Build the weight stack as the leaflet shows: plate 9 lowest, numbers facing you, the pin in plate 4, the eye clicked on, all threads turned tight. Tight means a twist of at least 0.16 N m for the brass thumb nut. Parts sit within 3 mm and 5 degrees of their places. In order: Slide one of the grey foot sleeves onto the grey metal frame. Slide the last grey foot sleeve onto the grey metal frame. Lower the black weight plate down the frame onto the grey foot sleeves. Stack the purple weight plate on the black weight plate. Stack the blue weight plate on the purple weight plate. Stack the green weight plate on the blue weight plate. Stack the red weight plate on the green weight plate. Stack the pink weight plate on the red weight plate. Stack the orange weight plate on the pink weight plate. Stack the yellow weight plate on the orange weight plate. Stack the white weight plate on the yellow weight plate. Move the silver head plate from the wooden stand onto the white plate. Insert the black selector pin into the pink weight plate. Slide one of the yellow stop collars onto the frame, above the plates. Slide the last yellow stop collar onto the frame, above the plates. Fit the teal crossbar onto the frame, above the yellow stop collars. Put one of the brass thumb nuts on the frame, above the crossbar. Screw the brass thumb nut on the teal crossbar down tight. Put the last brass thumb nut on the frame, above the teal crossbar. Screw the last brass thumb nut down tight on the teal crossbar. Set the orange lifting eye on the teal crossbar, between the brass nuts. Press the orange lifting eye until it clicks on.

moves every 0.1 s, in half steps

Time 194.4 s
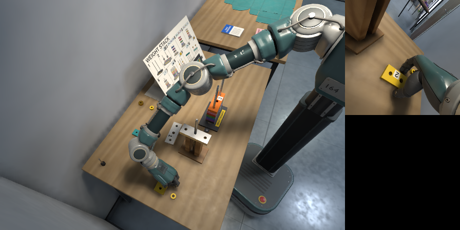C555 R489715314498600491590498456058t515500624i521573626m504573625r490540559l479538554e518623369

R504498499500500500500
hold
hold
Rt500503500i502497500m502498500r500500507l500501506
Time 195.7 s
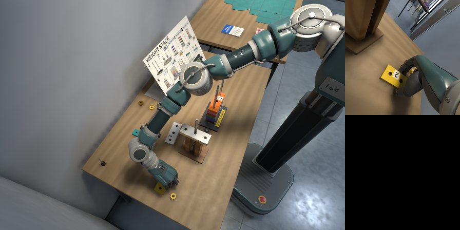C555 R489715314499600491590498456042t515506624i524563625m506562626r490540566l479539560e518623369

Rt501522498i498488497m499493496r500501498l500500498
Rt502533495i497483495m499488494r500500497l501500497
Rt503535493i497482493m499486493
Rt503536493i497480493m499484493r500500497l501501497
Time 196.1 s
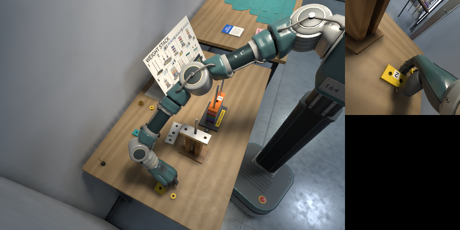C555 R489715314499600492590497455038t515509624i524562626m506562625r491540563l479539557e518623369

Rr500500497
Rm500484493l501499499
Ri498486495l501498499
hold
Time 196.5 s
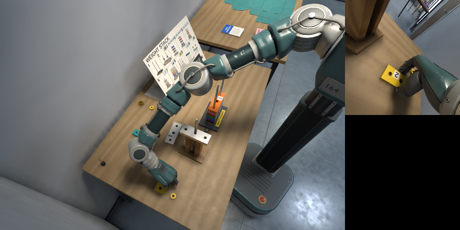C555 R489715314499600492590497455038t515508624i524561626m506561625r491540561l480539555e518623369

hold
hold
hold
Ri497488496
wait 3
R502484498
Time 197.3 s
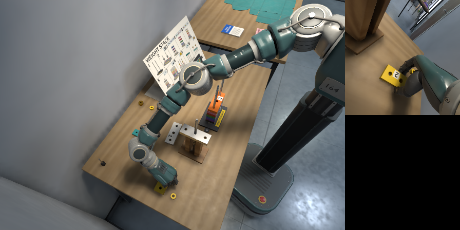C555 R489714314499600492590497456038t515509624i524562626m507562625r491540560l480538554e518623369

R502466498
R502432498e478454536
R502398500e473436549
R504374501e476430554
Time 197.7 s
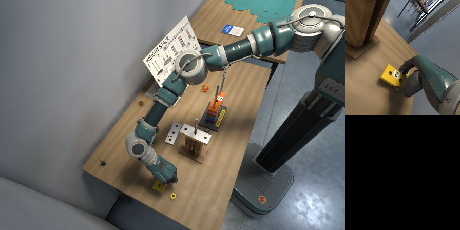C555 R488702314498600492590498456038t515509624i524562626m507562626r491540560l480538554e514614377

R504366501e481430547
R504364501e487434540
R507364504e493440541
R518368518e497442551
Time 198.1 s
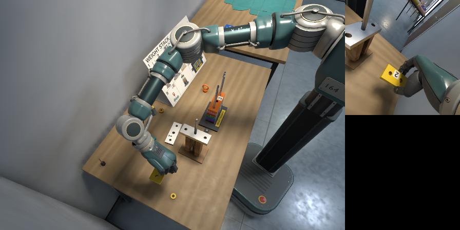C555 R489674314498600492590498456038t515509624i524562626m507562626r491540560l480538554e511599388

R529372535e506446567
R542384552e515454581
R553396565e523462589
R563412577
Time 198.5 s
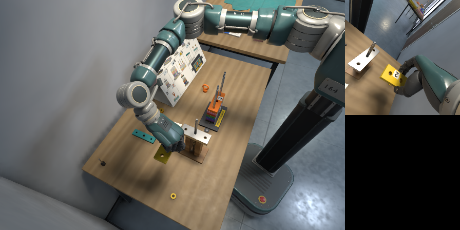C555 R497649325498600492589498455038t515509624i524562626m507562626r491540560l480538554e514588406

R569426587498500500500
R575440595
R579450597
R580462600
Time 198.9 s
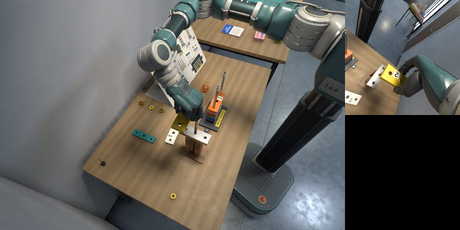C555 R512635345497600490589498455038t515509624i524562626m507562626r491540560l480538554e526586429

R580470600500502500500
R582480602
R583488605500500500500e612512584
R581498604e623516581
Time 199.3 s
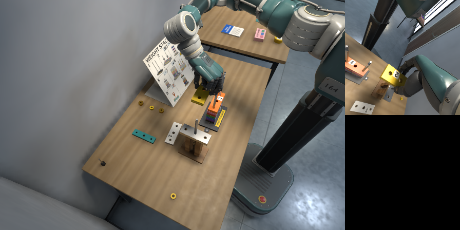C555 R529631368497599490589498454038t515509624i524562626m507562626r491540560l480538554e547588450

R580506602498500500500e629516564
R574516592e626512549
R564524580e619510537
R546532561
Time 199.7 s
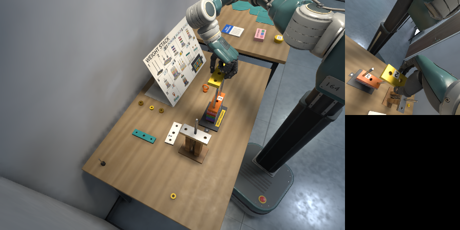C555 R545634388496599488589498454038t515509624i524562626m507562626r491540560l480538554e575591461

R532534542
R516528522
R507520508
hold
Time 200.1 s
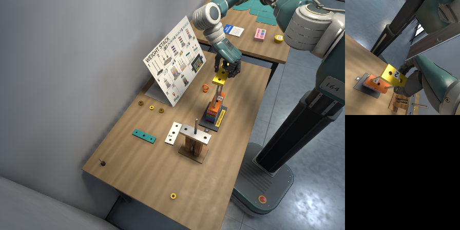C555 R549641394497599488589497455038t515509624i524562627m507562626r491540560l480538554e584591463

R500500498
hold
hold
hold
hold
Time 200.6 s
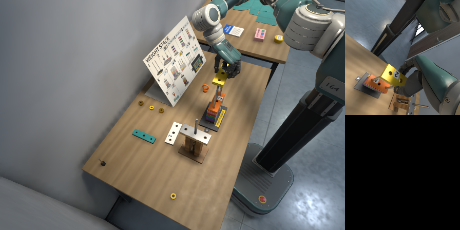C555 R549641394497599489589497454038t515509624i524562627m507562626r491540560l480538554e584591463

hold
R501498496
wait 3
R500498498
R500502498500498500500
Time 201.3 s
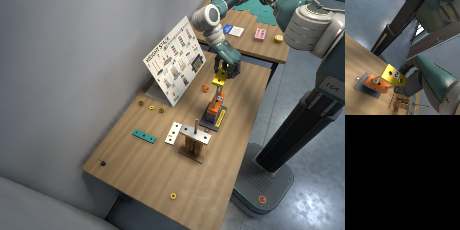C555 R549642394497599489589497455038t515509624i524562626m507562626r491540560l480538554e584591463

R500506498
R500508498500498500500
R502506498498498500500
R503506497
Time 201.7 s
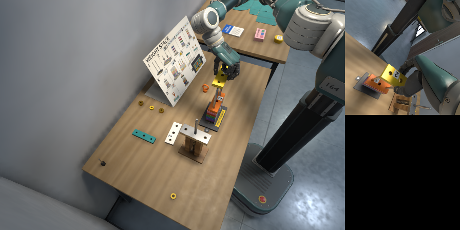C555 R549644394498599488590496456038t515509624i524562627m507562626r491540560l480538554e583591463

R501506496
R500506498
R500506498
R502506498
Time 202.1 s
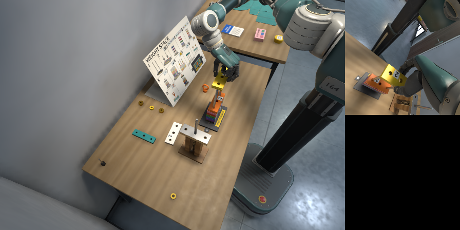C555 R549646394498599487590496456038t515509624i524562626m507562626r491540560l480538554e583591463

R502504498
hold
R500496498
hold
hold
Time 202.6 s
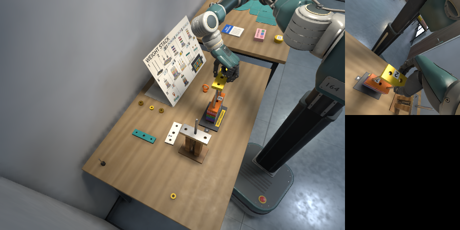C555 R549646394498599488590496456038t515509624i524562627m507562626r491540560l480538554e583591463

R500512498e500508500
R500532498
R500560498
R502580498
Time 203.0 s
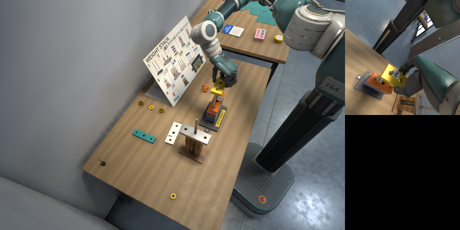C555 R549657394498599488590496456038t515509624i524562627m507562626r491540560l480538554e582592463

R502592498e475506494
R500592498e471512494
R500580498e469516491
R502564498
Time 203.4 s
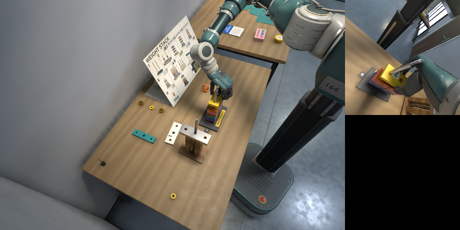C555 R549676394498599488590496456038t516509624i524563627m507562626r491540560l480538554e575593461

R502544498
R502524498
R500508498
hold
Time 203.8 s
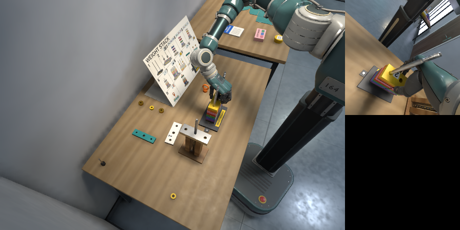C555 R549681394498599488590496456038t516509624i524562627m507562626r491540560l480538554e572594460

hold
Rt500489500i500507500m501507500l499500500
Rt501486500i500506500m501506499
R502498498t502485499i500506500m501506499
R502502498t500489499i500507500m500508500
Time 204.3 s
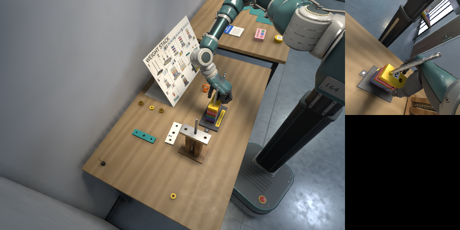C555 R549681394498599487590496456056t517497624i524568626m508568625r491540560l479538554e572594460

Rt499498499i498504499m498505500
Rt498502499m497502500
Rt499505500i498500499
Rt499504501
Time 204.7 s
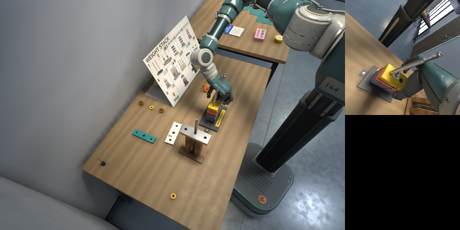C555 R549681394498599487590496456061t515496623i522572625m505572625r491540560l479538554e572594460

Rt500503501m499500500
Rt500502500
Rt500502500
hold
R500496498
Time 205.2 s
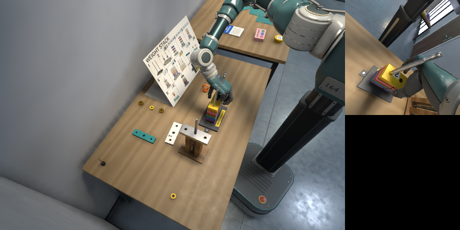C555 R549681394498599487590496456057t515500624i522572625m504572625r491540560l479538554e572594460

R500484498
R500464498
R502432498e531494507
R502402498e543494510
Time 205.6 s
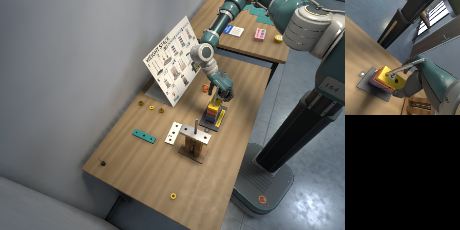C555 R549673394498599487590496456057t515500624i522572625m504572625r491540560l479538554e576593461

R501384496e541494509
R500378498e530494505
R500390498e518496502
R497410495
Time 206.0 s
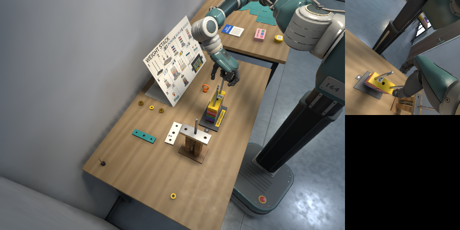C555 R549648394497599488590497456057t515500624i522572625m504572625r491540560l479538554e583592463

R478432487
R454450475
R419468459502498498500
R391486445
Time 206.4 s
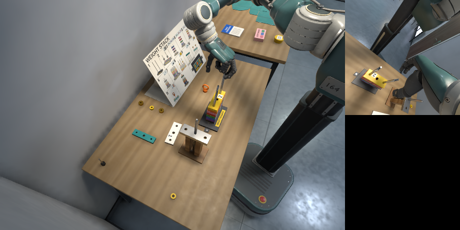C555 R539637390498599488590497456057t515500624i522572625m504572625r491540560l479538554e571590460

R380510439502498500500
R382534441
R395560446502496500500
R406582453
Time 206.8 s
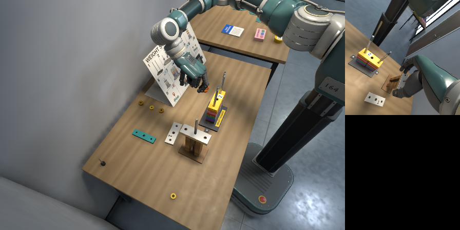C555 R514644377499599490591496458057t515500624i522572625m504572625r491540560l479538554e544587447

R422604462502498502500
R441620472502498502500
R461628483502496502500
R475632490e448516439
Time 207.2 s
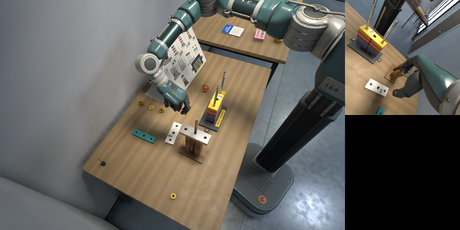C555 R500668370500600491592496460057t515500624i521572625m504572625r491540560l479538554e529589433

R489626495502498502500
R494612499
R502594502500498502500
R503570503
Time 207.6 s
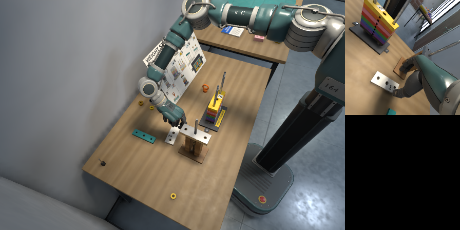C555 R498693369500600491592497461057t515500624i521572625m504572625r491540560l479538554e521595421

R503546503
R504528501
R504512499
hold
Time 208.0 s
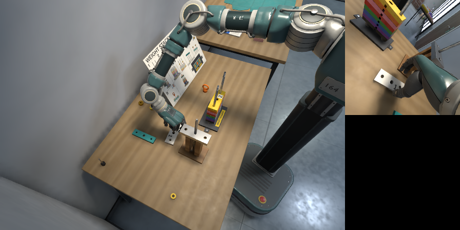C555 R498701370499600491592497462057t515500624i521572625m504572625r491540560l479538554e520598418

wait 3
R502498500
R502500500
R504514501
R504530501
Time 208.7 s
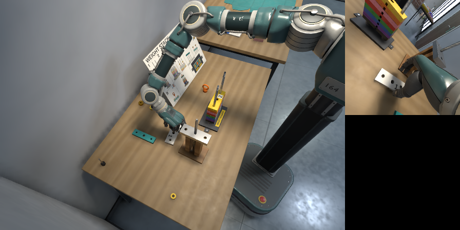C555 R498703370499600491592497462057t515500624i521572625m504572625r491540560l479538554e520599417

R504546501
R504554501502502502500
R504544501
R502528502
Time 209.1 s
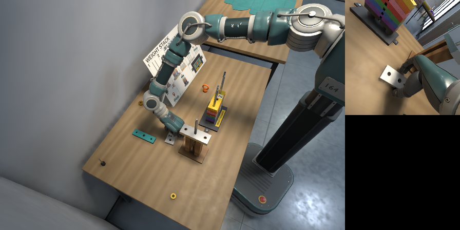C555 R498713370499600492592498461057t515500624i521572625m504572625r491540560l479538554e518605413

R502512500
hold
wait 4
R504498501
hold
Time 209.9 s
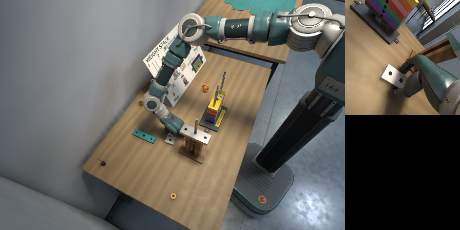C555 R498714370498600492592498461057t515500624i521572625m504572625r491540560l479538554e518606412

R504496501
hold
R502498500
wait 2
R502500498
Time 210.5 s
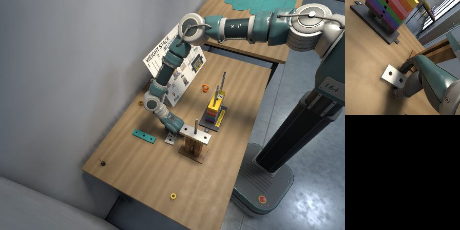C555 R498714370498600492592498461057t515500624i521572625m504572625r491540560l479538554e518606412

hold
R504500499
hold
hold
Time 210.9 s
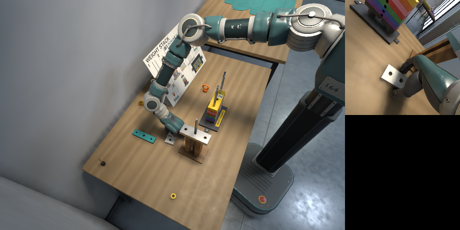C555 R498714370498600492592498461057t515500624i521572625m504572625r491540560l479538554e518606412

hold
Rt500506500i502496500m502496500r499500506l500501505
hold
Rt500506500i502496500m502496500
Rt500507500i501496500m501496500
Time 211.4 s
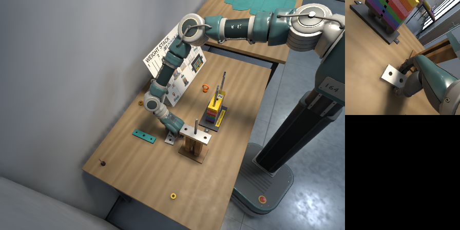C555 R498714370498600492592498461047t515506624i524568625m506568625r490540566l478539559e518606412

Rt500507500i500496500m500496500
Rt500501500i500496500m500496500
Ri500495500m500496500
Rt500510500i499498499m500498499
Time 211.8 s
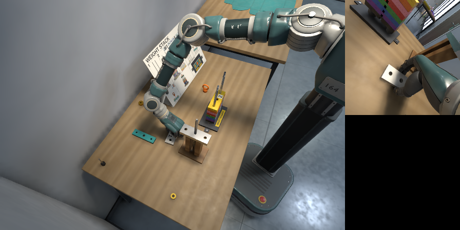C555 R498714370499600492592498461042t515507624i524564626m507564625r490540566l478539559e518606412

Rt501524498i499493498m499494497r500500497l501501498
Rt502535494i498488496m499489495
Rt503535493i498486495m499486494r500500497l501500497
Rt503535492i497483494m499484493r500500497l501500498
Rl501500498
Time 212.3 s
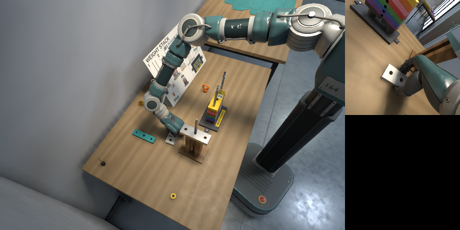C555 R498714370498600492592498461038t515512625i523565625m506565625r490540562l479539556e518606412

Rr500500497l500500498
Rl500500498
Rr500501497l500500498
Rl501498500
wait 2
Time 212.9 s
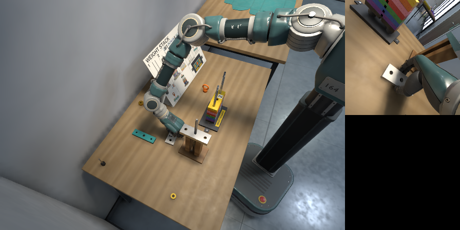C555 R498714370498600492592498461038t515512625i523565625m505565625r490541558l479538554e518606412

hold
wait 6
R502482500
R502462500
R502428498
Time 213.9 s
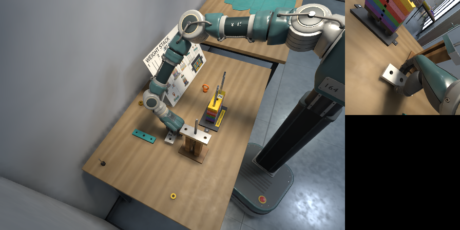C555 R498710370498600492592498461038t515512625i523565625m505565625r490541558l479538554e519604414

R504394499
R502370498
R502364498
R502372498500502500500
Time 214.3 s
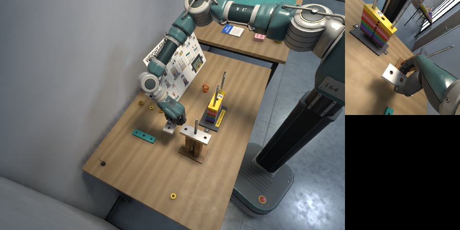C555 R498683370498600492592499461038t515512625i523565625m505565625r490541558l479538554e524593426

R502386498500508498500
R504408499500526498500
R504428499498544500500
R504442501498558502500
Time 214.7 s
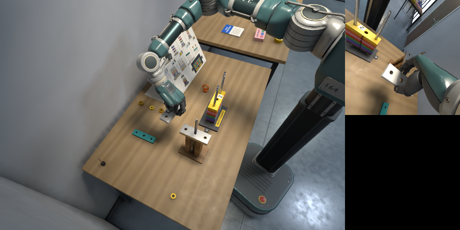C555 R498665370496600492580498440038t515512625i523565625m505565625r490541558l479538554e532588436

R504450501500566502500
R504456499500570500500
R505456497498570500500
R504456499498568502500
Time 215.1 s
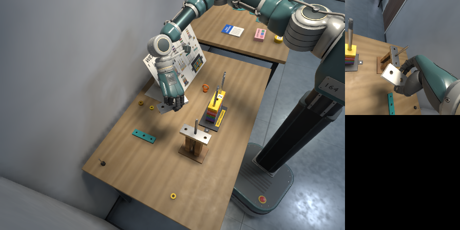C555 R498656370492600495539498408038t515512625i523565625m505565625r490541558l479538554e543585447

R504456499500568502500
R504454499500570502500e554506534
R503454497500570502500e549506527
R503454497500570500500e540492521
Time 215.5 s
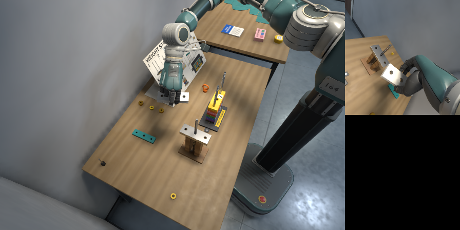C555 R498647370490599500488499401038t516512625i523565625m505565625r490541558l479538554e555584454

R504456499500570500500e533482516
R503456497500568500500e524482511
R503458497500568500500e511488505
R503458497500568500500e498498498
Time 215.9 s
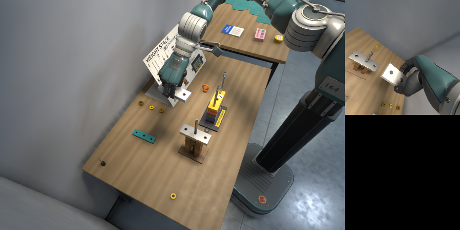C555 R498638370491599506441500419038t516512625i523565625m505565625r490541558l479538554e559581456

R501456494500570500500e487504495
R501458488500570502500e465506482
R500464482502570500500e441514471
R498476471502570500500
